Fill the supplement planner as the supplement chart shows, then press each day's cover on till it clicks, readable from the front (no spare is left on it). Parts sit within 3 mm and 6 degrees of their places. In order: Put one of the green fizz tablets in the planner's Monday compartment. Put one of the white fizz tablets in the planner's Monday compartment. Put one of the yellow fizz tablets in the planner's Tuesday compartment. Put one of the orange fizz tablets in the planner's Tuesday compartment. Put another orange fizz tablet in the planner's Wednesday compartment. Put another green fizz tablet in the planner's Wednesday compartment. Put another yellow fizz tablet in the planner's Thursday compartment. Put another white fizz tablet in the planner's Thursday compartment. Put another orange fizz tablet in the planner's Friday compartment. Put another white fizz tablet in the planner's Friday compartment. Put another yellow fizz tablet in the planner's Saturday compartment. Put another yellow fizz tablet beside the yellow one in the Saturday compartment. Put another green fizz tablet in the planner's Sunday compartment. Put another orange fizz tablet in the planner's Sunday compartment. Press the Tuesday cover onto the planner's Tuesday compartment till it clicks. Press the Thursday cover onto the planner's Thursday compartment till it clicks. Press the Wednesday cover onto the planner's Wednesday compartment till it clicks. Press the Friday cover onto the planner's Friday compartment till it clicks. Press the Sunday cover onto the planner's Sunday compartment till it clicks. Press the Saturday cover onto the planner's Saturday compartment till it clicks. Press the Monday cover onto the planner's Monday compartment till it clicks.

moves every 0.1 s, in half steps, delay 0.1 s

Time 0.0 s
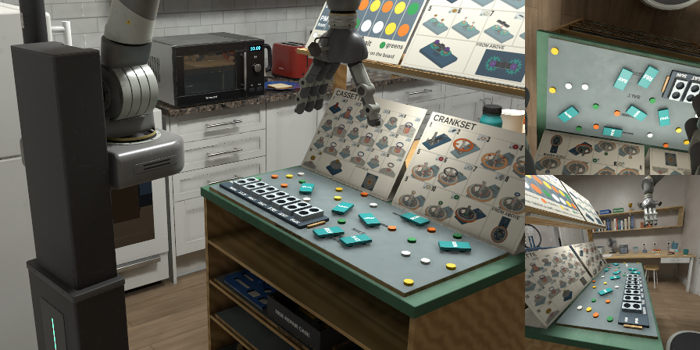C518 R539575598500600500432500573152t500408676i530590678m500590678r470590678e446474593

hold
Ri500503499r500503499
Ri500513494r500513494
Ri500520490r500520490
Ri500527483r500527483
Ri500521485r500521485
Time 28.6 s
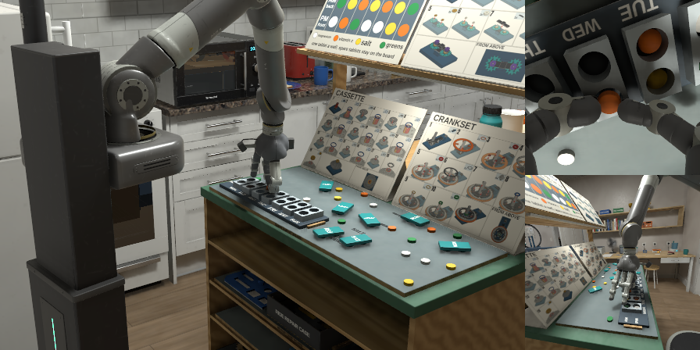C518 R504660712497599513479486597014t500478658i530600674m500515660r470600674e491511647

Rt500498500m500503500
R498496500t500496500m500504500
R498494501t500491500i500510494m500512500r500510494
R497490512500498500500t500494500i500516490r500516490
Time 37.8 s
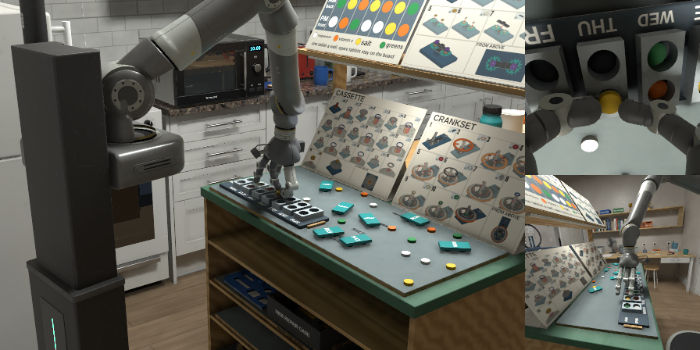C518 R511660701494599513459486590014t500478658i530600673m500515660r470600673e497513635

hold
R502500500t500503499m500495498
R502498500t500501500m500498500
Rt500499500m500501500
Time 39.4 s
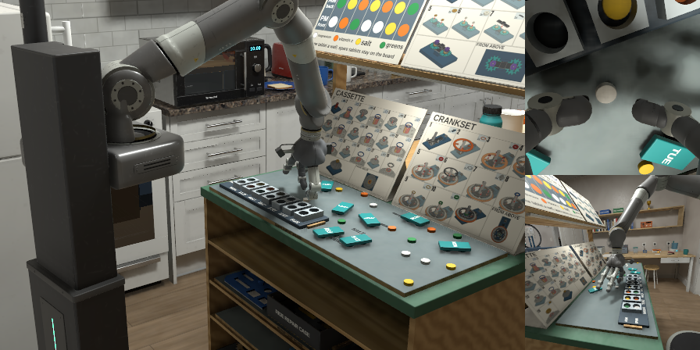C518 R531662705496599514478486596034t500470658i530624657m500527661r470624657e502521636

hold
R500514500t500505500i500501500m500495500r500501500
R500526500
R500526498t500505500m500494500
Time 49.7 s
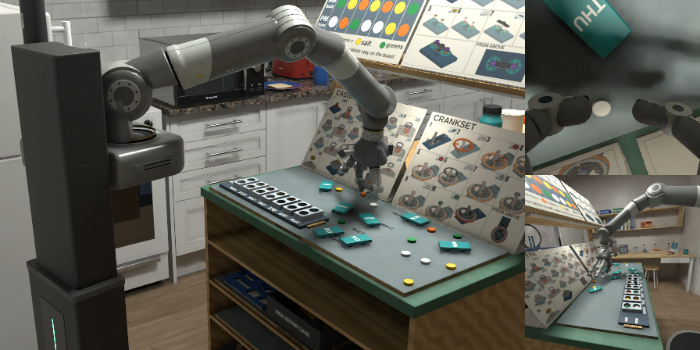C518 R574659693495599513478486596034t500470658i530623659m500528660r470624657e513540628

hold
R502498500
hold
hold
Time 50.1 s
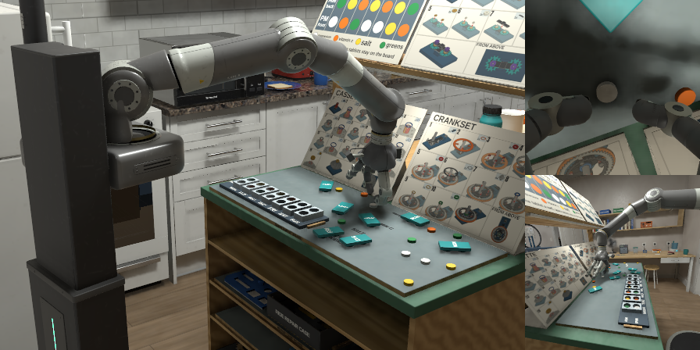C518 R578662693496599513478486596034t500470658i530623658m500528660r470624657e514545629

hold
R500514500t500505500m500495500
R500528500
R500528502t500505500m500495500
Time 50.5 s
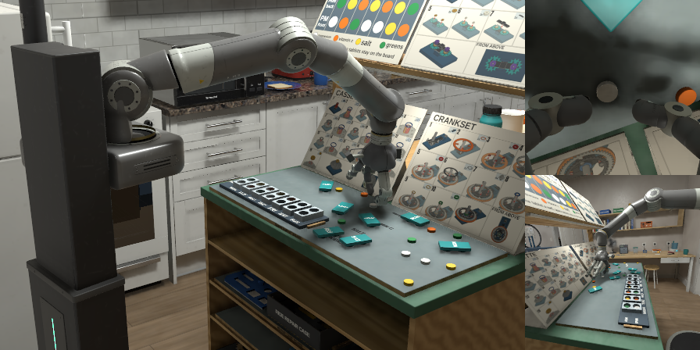C518 R578663693497599513478486596033t500471658i530623658m500527660r470624657e514546629

R498518500m500495500
R498508500t500503500m500495500
Rt500503499m500495500
Rt500504499m500495500
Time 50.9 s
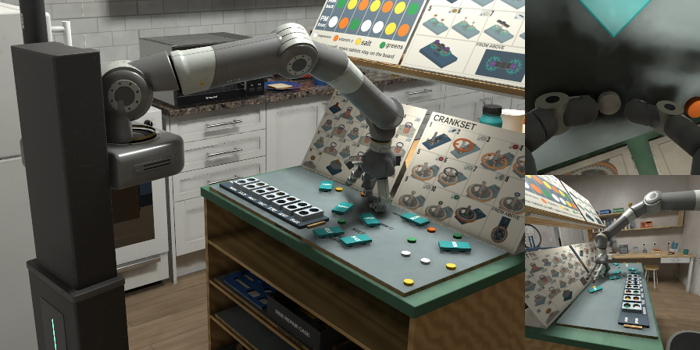C518 R578667693497599513478486596021t500476659i530623658m500520660r470624657e514549630

Rt500504500m500495500
Rt500504500m500495500
Rt500499499m500499499
R500498500t500501498i500500499m500496497r500498502
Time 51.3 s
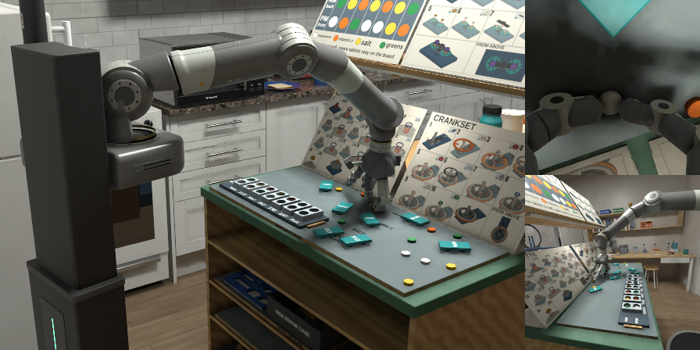C518 R578667693497599513478486596014t500479659i530623658m500516661r470624657e514549630

R496484499t500502498i500496504m500494496r500493506
R488468497500502500500i500493506m500495498r500493506
R462458495500508500500t500504499i500494505r500492506
R430460491500514500500i500494505r500492506e483418469
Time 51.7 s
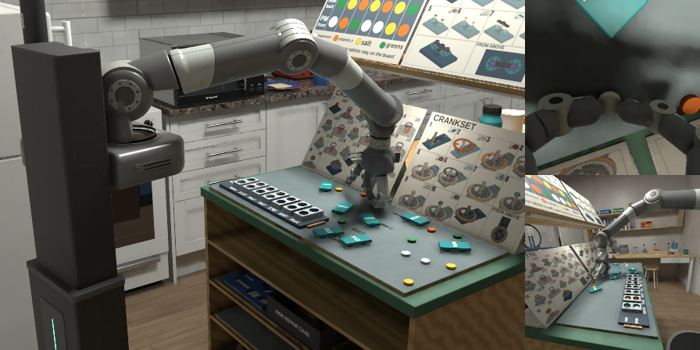C518 R577664693497599513478486597014t500478658i530619662m500515660r470619662e514545629

R402474489500518500500t500504498i500495503r500492506e476412470
R386492487500520500500i500497502m500494497r500492505e469416484
R382500486500520502500i500497502r500493505e464424497
R380500486501520502500i500494504r500494503e461430507
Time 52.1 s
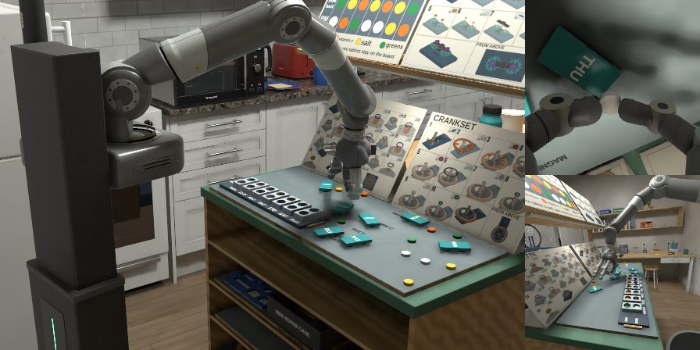C518 R557658691500599514491486599013t500479658i530611668m500515660r470610669e508526624

R382500484500522502500i500495503r500495503e457434516
R382500486500522502500e452440528
R384500487500520502500i500498501r500496502e448444535
R390500488500518502500i500497501r500498501e449450539
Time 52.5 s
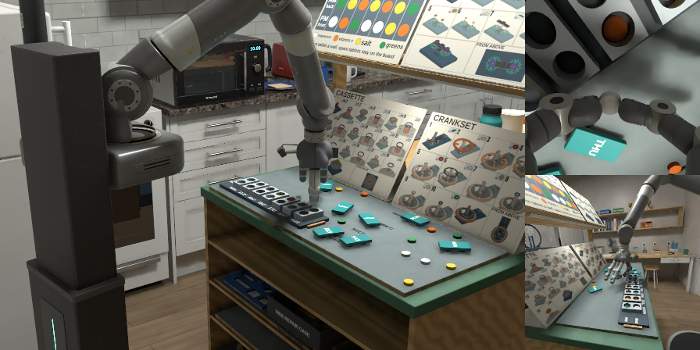C518 R531658688502599515508485599013t500479658i530606671m500515660r470603673e498510628

R414500490500514502500e459466533
R444502493498510501500i500497502r500499500e472480524
R474508496i500497502e490496516
R494512501e502506509
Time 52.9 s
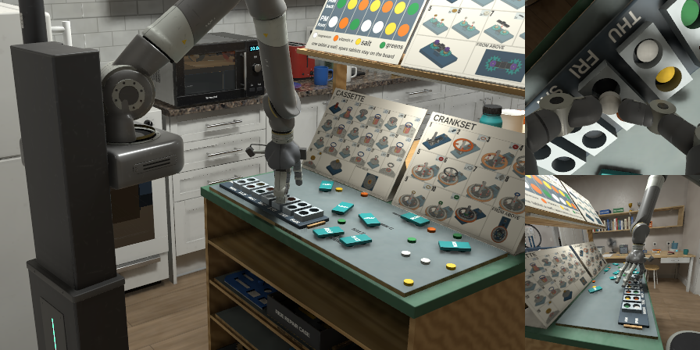C518 R512658685503599514519486597013t500479658i530603672m500515660r470601674e489502635

R500510500500500502500e505508503
hold
hold
hold
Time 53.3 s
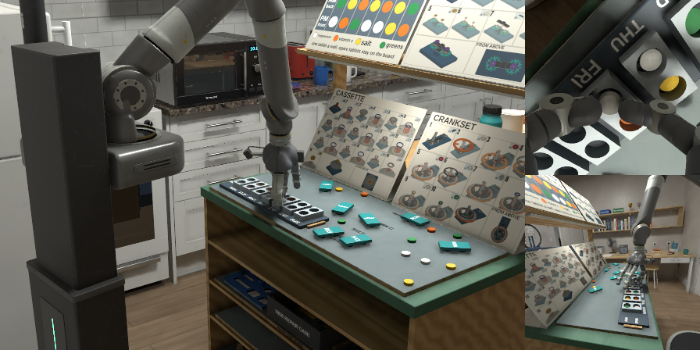C518 R511660685503599514520486597013t500479658i530601674m500515660r470600674e489503637

Rt500503499m500496498
R500498500t500501499m500498499
R500496500t500499500m500501500
R500496500t500498500m500502500
R502494499t500496500m500504500
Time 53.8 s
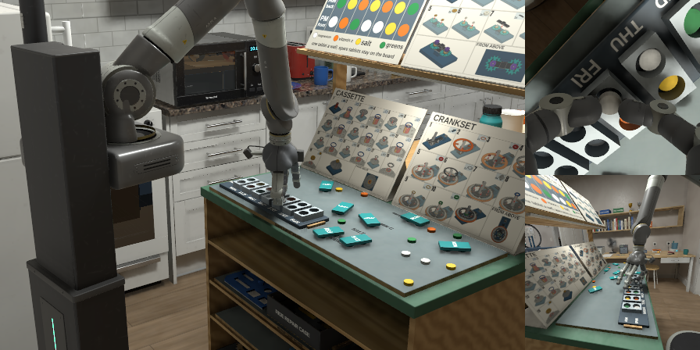C518 R511659685503599514520486597014t500478658i530601674m500515660r470600674e489503636

R508490492500502500500t500490500i500510494m500511500r500510494
R529490472500508500500t500493500i500516490m500511500r500515491
R551494451500512500500i500516489r500515490
R569498434500516500500i500513490m500503500r500512491
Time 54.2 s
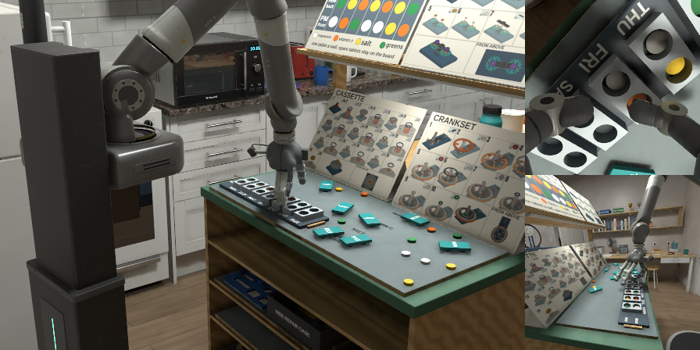C518 R516658681503599513523486596032t500471658i530612667m500526660r470611667e489502633

R582500423500520500500i500509493r500509493
R585500420500522500500i500506495
R585500420500522500500r500504497
R583500419500520500500r500503498
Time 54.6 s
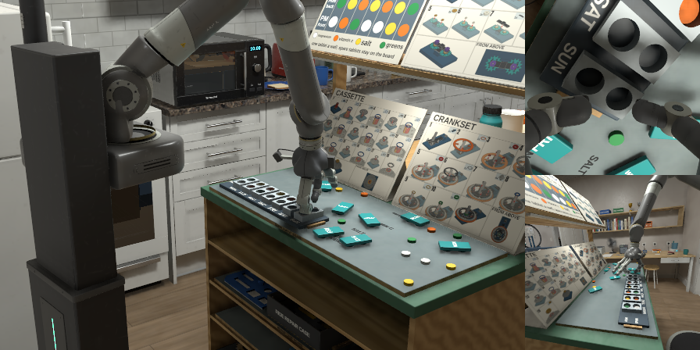C518 R534657664505599513538486591035t500470658i530623658m500527660r470622659e495504620

R586500418500522500500i500501499r500503498
R585500420500522498500
R585500420500520498500
R585500420500520500500
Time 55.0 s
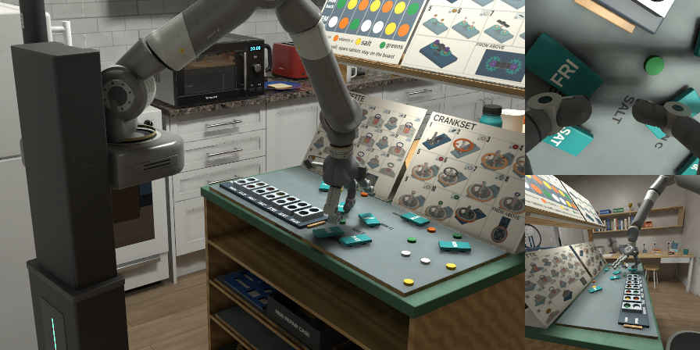C518 R553658646507599512552486584035t500470658i530624657m500527660r470625656e499508607

R583500419500522500500
R585500420500522498500e517532457
R585500422499520498500e518536459
R585500420498520500500
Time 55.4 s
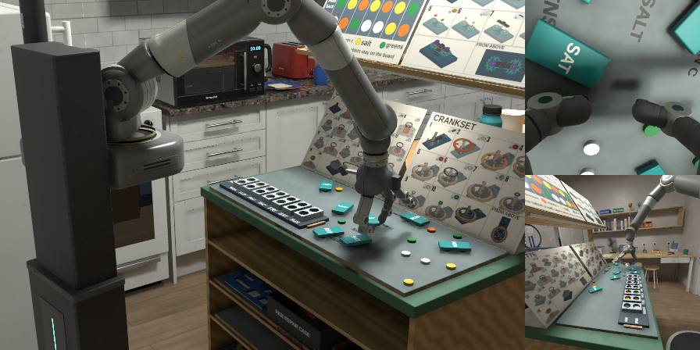C518 R572658628509599511566486574035t500470658i530624657m500527660r470625657e503515596

R585500422500522500500
R585500422500522498500
R583500419499522498500
R583504419499520498500
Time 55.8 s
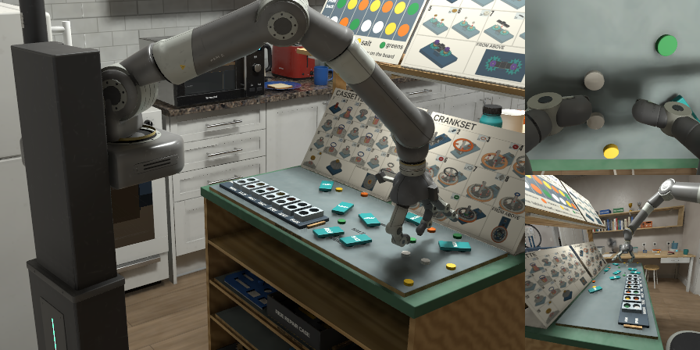C518 R591658610510599509577486562035t500470658i530624657m500527660r470625657e508525589

R579510426500518498500
R561518443500516498500
R537522464499510498500
R518514486499504498500
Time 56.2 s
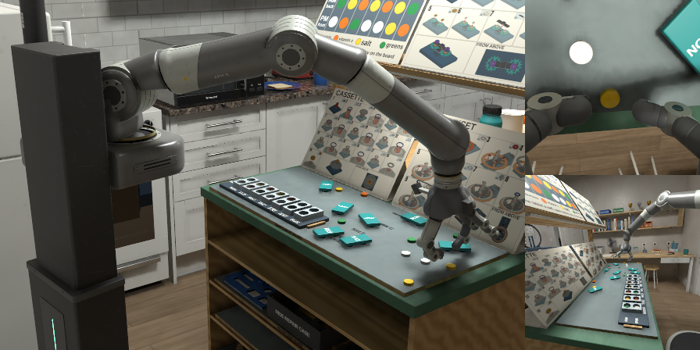C518 R606661595511599508585486552035t500470658i530624657m500527660r470625657e513540586

hold
R500500500
hold
R500502500t500505500m500495500
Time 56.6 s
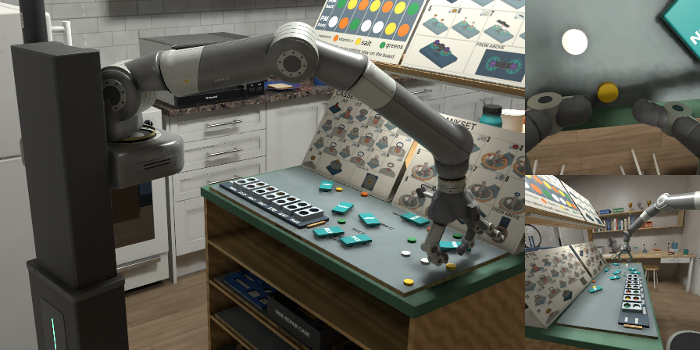C518 R607662594512599507585486551035t500470658i530624657m500527660r470625657e514543586

R500514502
R500526502t500505500m500495500
R500526500t500503500m500494500
R500518498t500503500m500495500
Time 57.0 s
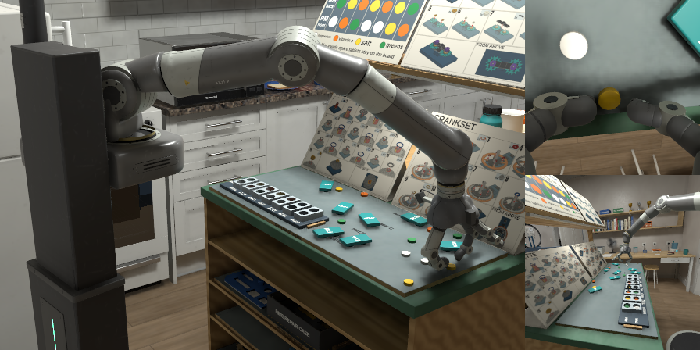C518 R607666594512599507585486551025t500474658i530624657m500522660r470625657e514545586

R500508500t500503500m500494500
Rt500504500m500494500
Rt500504499m500494499
Rt500504499m500498499
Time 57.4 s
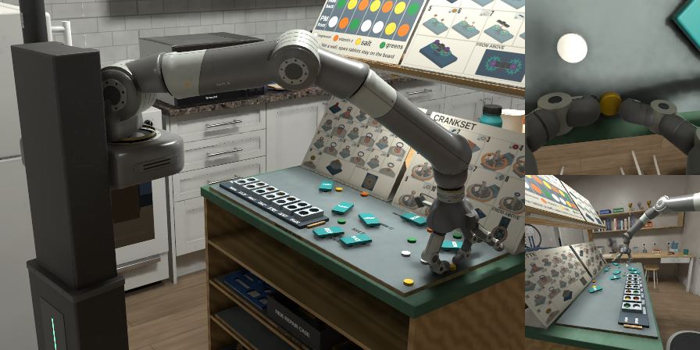C518 R608667594512599507585486551015t500478659i530624657m500516661r470625657e515547586

Rt500501498i500499501m500497498r500499501
Rt500502498i500494505m500494497r500496504
R500498500i500493506r500492507
R498484501t500503498i500492506r500491507
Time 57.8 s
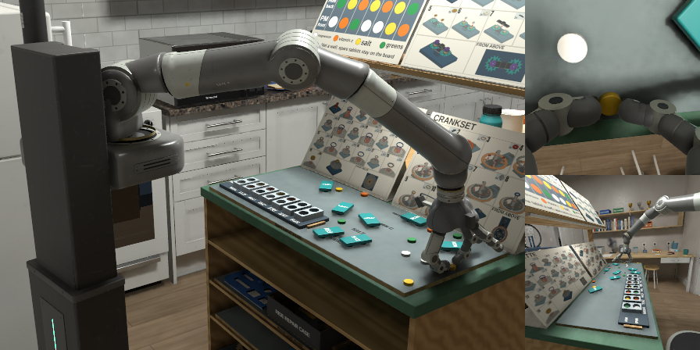C518 R607667594512599507585486551014t500478658i530621660m500515660r470623659e515547586

R492468508i500492506r500492506
R473458528i500492506r500494505
R451460550i500492505m500494497r500492505
R434474569t500504499i500492505
